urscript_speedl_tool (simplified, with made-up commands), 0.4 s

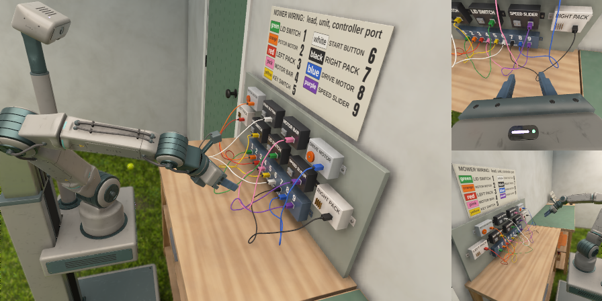R 41 487 701, 65 64 41, 54 0 -84, 50. Base. Camera 1562, 4 48 88, 100 -7 0

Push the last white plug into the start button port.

halt
